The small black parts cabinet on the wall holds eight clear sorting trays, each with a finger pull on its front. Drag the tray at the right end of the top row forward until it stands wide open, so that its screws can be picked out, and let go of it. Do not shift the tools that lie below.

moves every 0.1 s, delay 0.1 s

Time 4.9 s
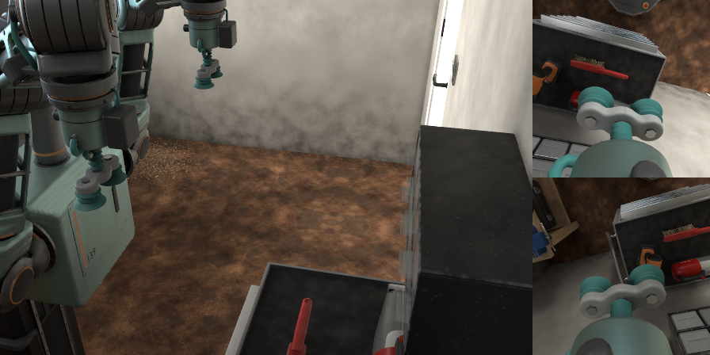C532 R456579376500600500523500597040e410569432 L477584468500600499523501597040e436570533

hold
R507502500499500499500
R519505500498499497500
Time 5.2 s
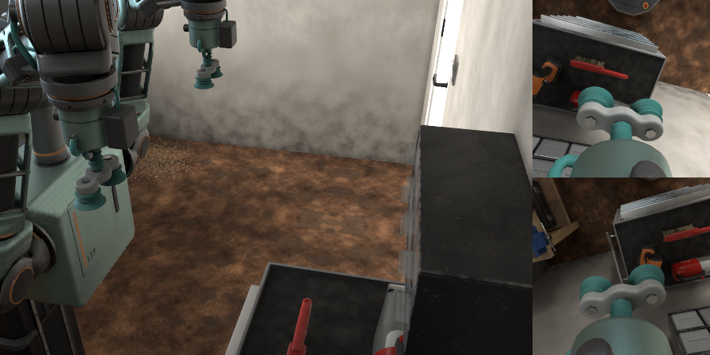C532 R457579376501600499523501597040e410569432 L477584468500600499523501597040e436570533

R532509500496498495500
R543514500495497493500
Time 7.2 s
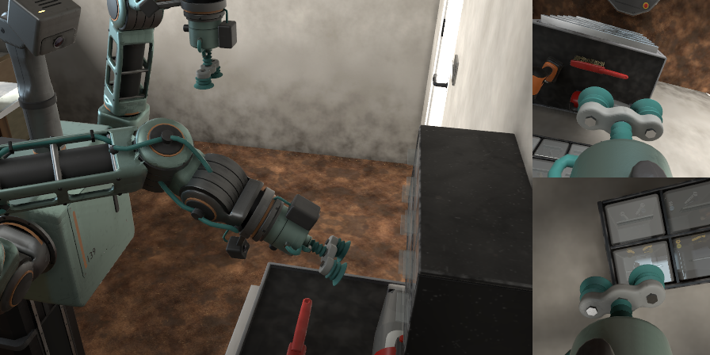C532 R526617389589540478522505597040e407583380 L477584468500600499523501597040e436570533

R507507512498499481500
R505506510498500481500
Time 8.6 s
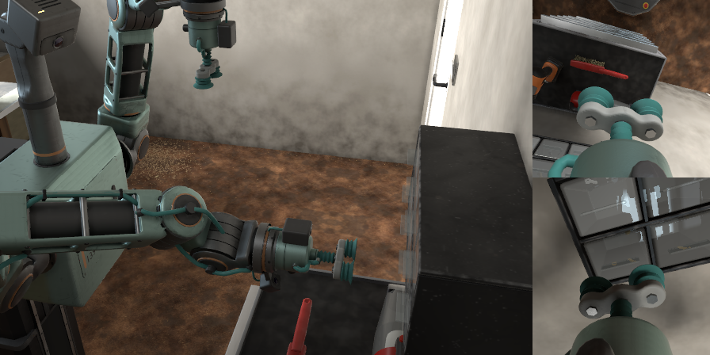C532 R533622394597500477523500597040e416591375 L477584468500600499523501597040e436570533

R529507492
R528505492
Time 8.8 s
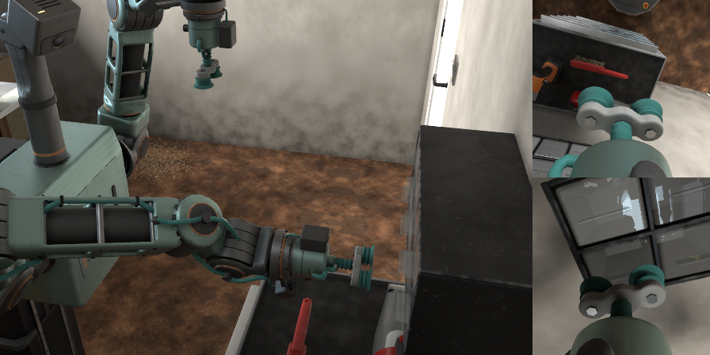C532 R539623392597501477523500597040e421592376 L477584468500600499523501597040e436570533

R524503493500500499460
R518501495
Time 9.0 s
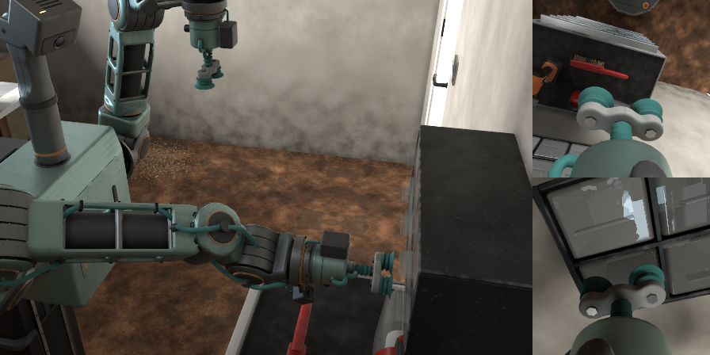C532 R545624390597500477523500597040e425594377 L477584468500600499523501597040e436570533

R513500497
R510499498
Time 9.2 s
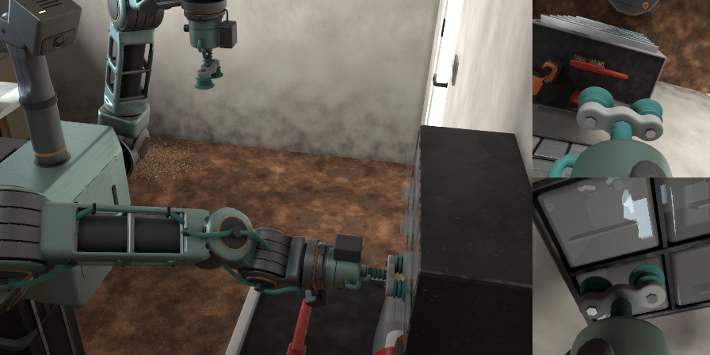C532 R548624390597500477523500597000e427594378 L477584468500600499523501597040e436570533

R508500498
hold
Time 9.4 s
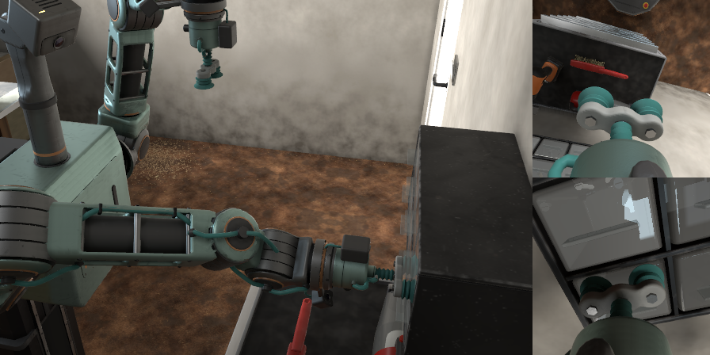C532 R549624389597500477523500597000e429595379 L477584468500600499523501597040e436570533

R504500499
hold
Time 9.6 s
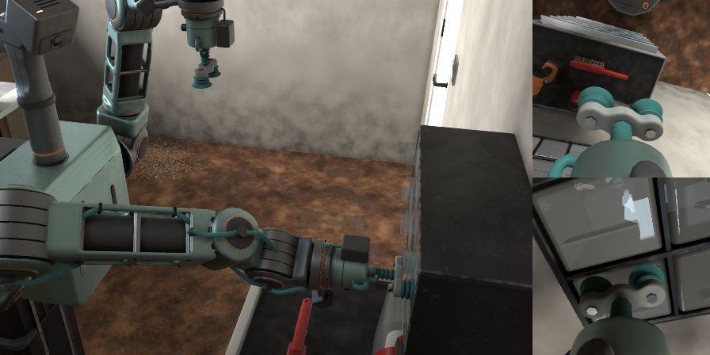C532 R549624389597500476524500597000e429595379 L476584468500600499523501597040e436570533

hold
R501500500
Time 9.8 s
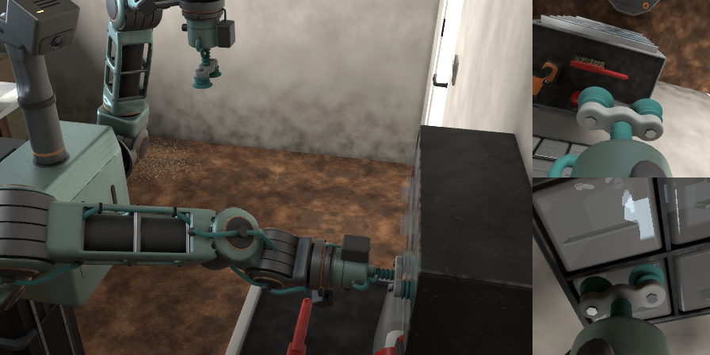C532 R549624389597500476524500597000e429595379 L477584468500600499523501597040e436570533

R496500501
R489500503
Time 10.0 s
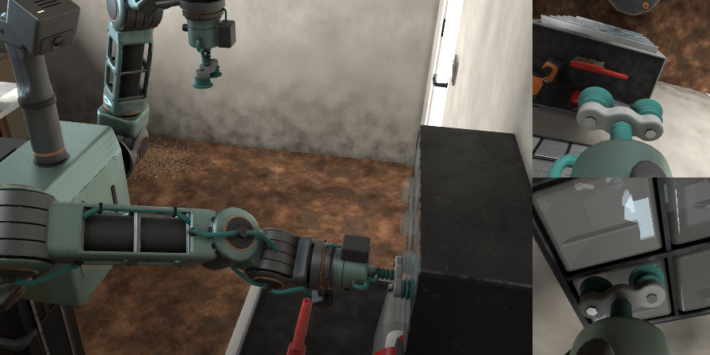C532 R549624389597500476524500597000e428594378 L477584468500600499523501597040e436570533

R481500505
R473500507e483496491
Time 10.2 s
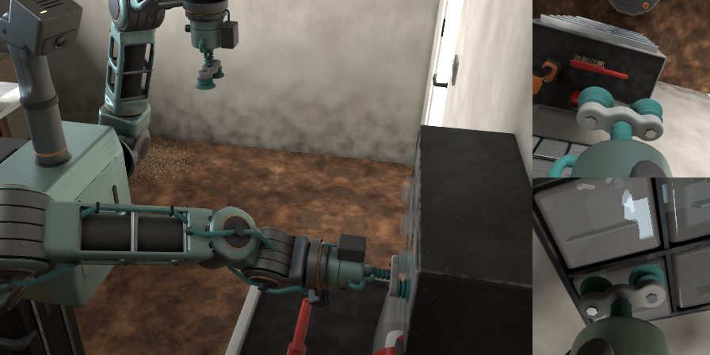C532 R546624390597500476524500597000e426593378 L478584468500600499523501597040e436570533

R470500508e480496490
R470500508e479496492
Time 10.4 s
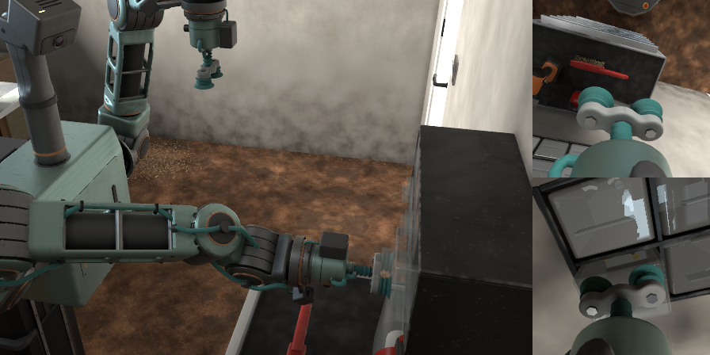C532 R539624392597500476524500597000e421592376 L477584468500600499523501597040e436570533

R471500507e478495493
R472500507e479495493
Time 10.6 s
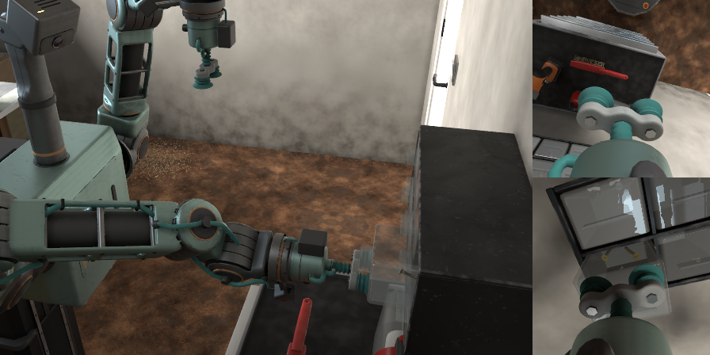C532 R532624393597500476524500597000e417591374 L477584468500600499523501597040e436570533

R473500507e481496494
R475500506
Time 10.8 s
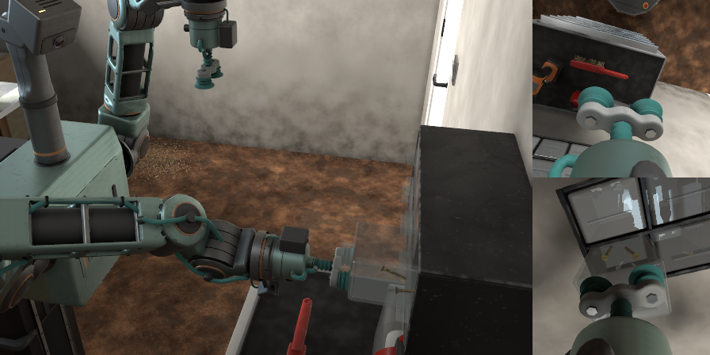C532 R526624395597500476524500597000e413590373 L477584468500600499523501597040e436570533

R480500505
R487500503
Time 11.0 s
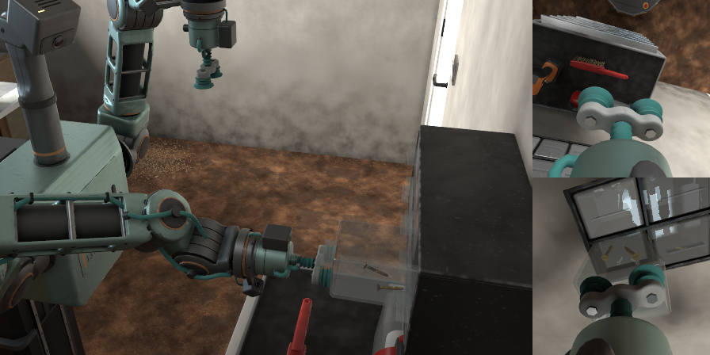C532 R522624396597500476524500597000e410589373 L477584468500600499523501597040e436570533

R492500502
hold
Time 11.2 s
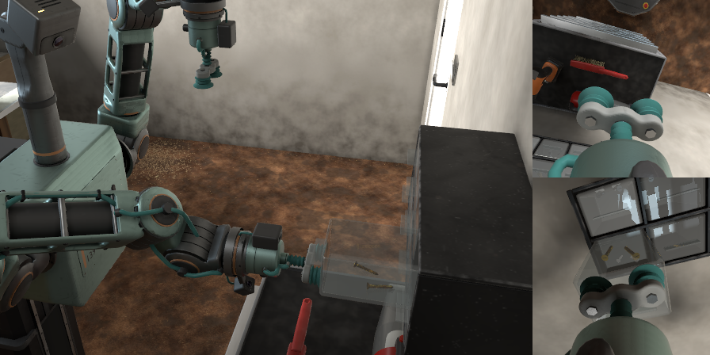C532 R520624396597500476524500597000e409589373 L477584468500600499523501597040e436570533

hold
hold
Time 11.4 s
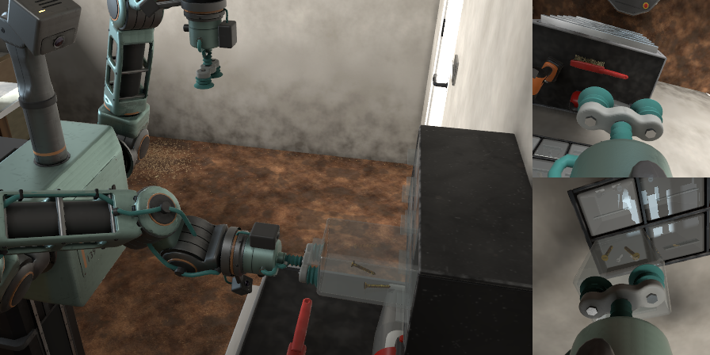C532 R519624397597500476524500597000e408589373 L477584468500600499523501597040e436570533

R499500500499499500530
R496500500
R491500502
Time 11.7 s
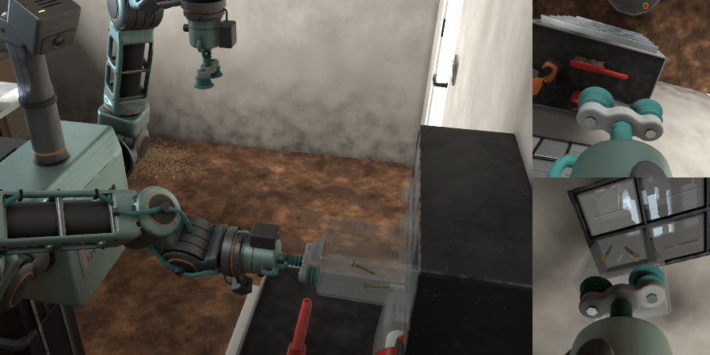C532 R519624397597500476524500597000e408589373 L477584468500600499523501597040e436570533

R485500503
R473500506e486504491
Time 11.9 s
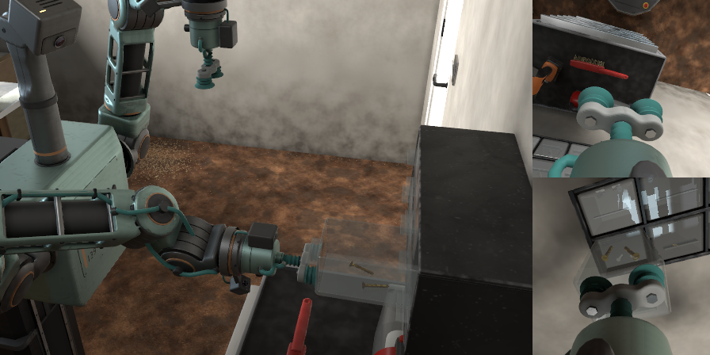C532 R517624397597500477523500597040e406588373 L478584468500600499523501597040e436570533

R464499508500500500500e485508487
R465499508e487506490
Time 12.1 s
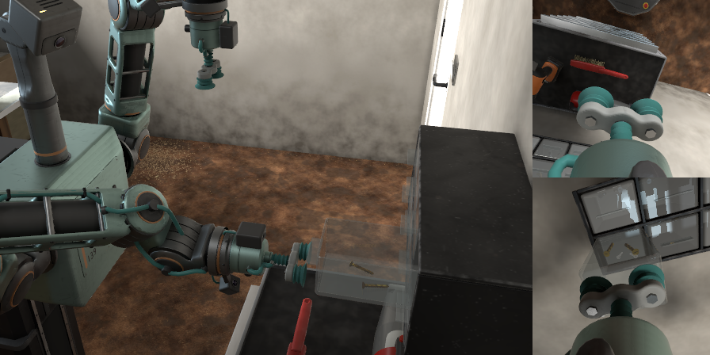C532 R513625398597500477523500597040e404589371 L477584468500600499523501597040e436570533

R473499507e491503495
R486500504e496501498
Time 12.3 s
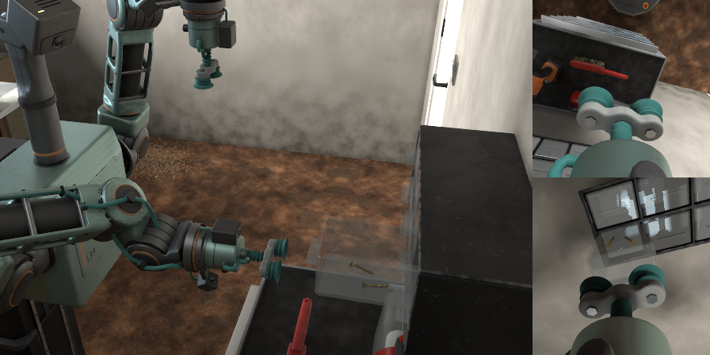C532 R503624400597500477523500597040e400591368 L477584468500600499523501597040e436570533

Re500500501
hold
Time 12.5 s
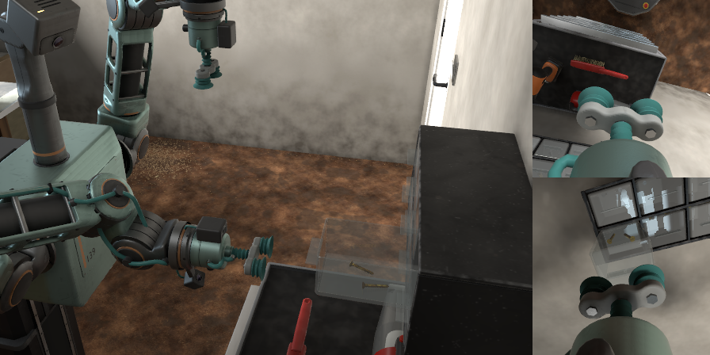C532 R501624401597500477523500597040e400591368 L477584468500600499523501597040e436570533

hold
hold
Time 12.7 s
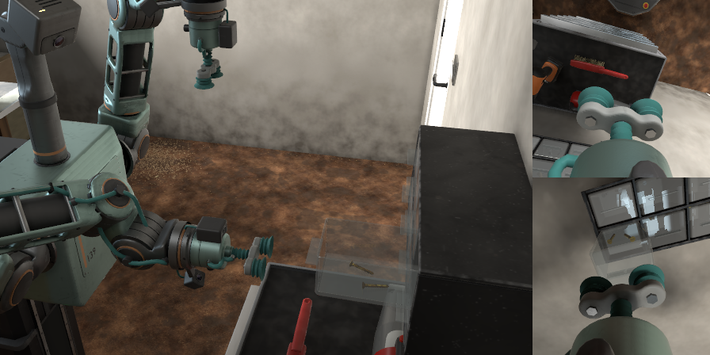C532 R501624401597500477523500597040e400591368 L477584468500600499523501597040e436570533

hold
hold
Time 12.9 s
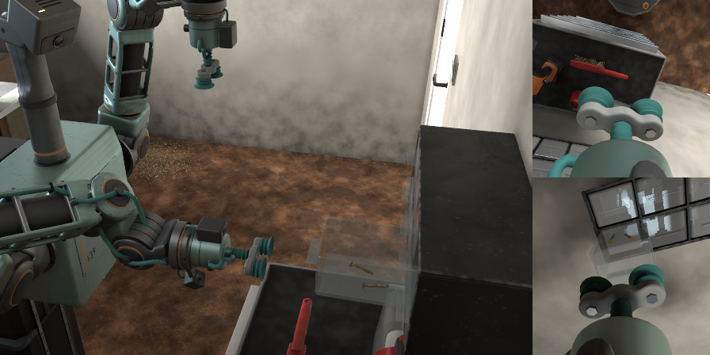C532 R501624400597500477523500597040e400591368 L477584468500600499523501597040e436570533

R500500501
hold
hold
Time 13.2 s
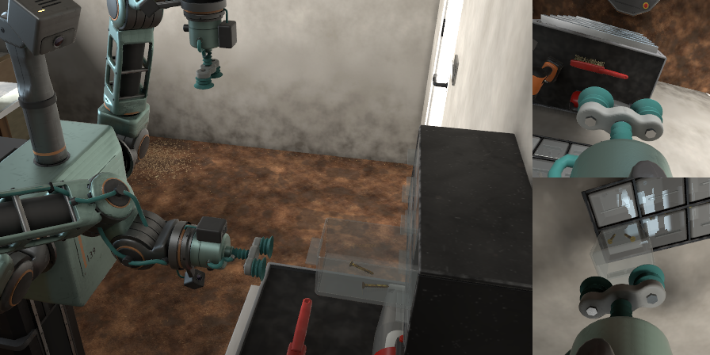C532 R501624401597500477523500597040e400591368 L477584468500600499523501597040e436570533

hold
hold
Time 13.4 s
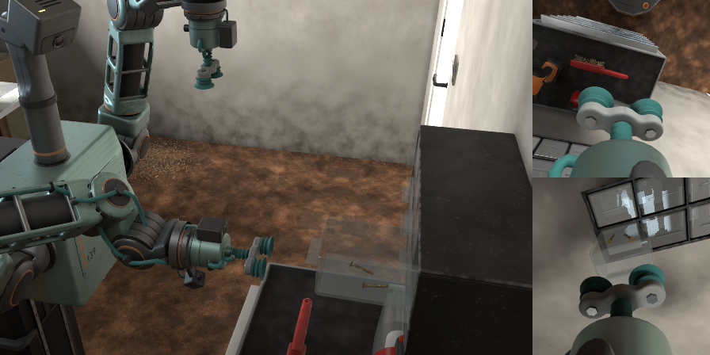C532 R501624401597500477523500597040e400591368 L477584468500600499523501597040e436570533

hold
hold
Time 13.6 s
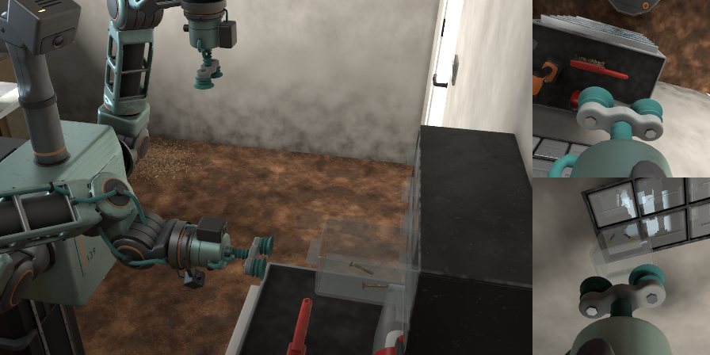C532 R501624401597500477523500597040e400591368 L477584468500600499523501597040e436570533

hold
hold
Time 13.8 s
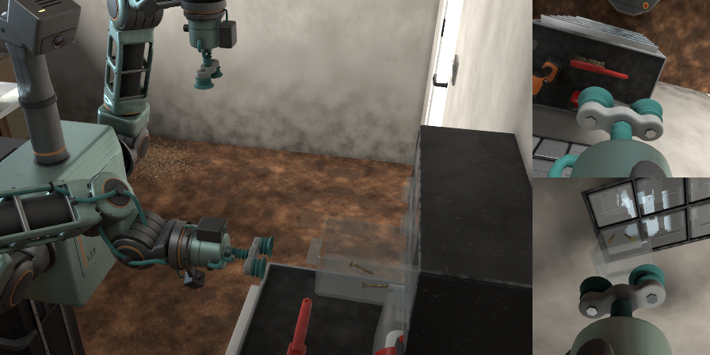C532 R501624401597500477523500597040e400591368 L477584468500600499523501597040e436570533

hold
hold
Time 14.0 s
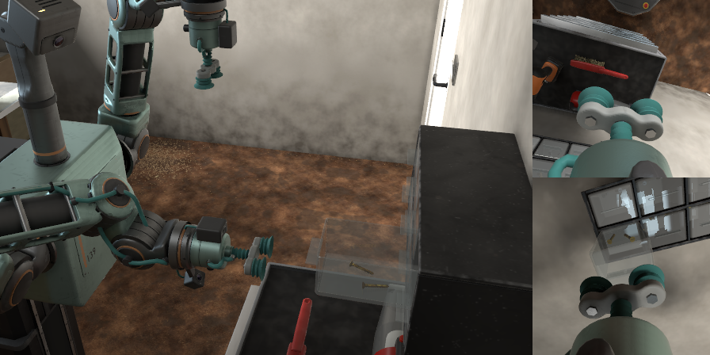C532 R501624401597500477523500597040e400591368 L477584468500600499523501597040e436570533

done
